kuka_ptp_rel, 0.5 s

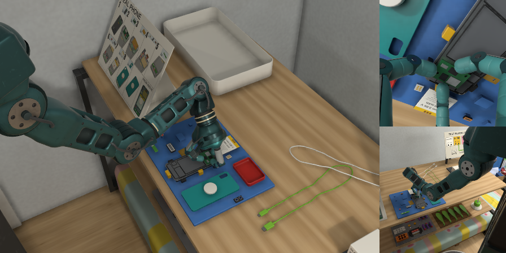R joints 14 31 67 -40 -105 -84, 500 -178 26, 0 0 -100, 49 87 0, 30, tips 0 -18 135, 22 13 137, -22 13 137. Torso joints 697. Base. Camera -262 -603 1041, 60 38 -70, 49 -87 -5

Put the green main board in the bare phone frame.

PTP_REL {A1 -0.12, A2 -0.08, A3 -0.54, A4 0.11, A5 0.40, A6 0.50}
GRIP(14.4)
SET_thumb({thumb_x 0.0, thumb_y 1.3, thumb_z -0.1})
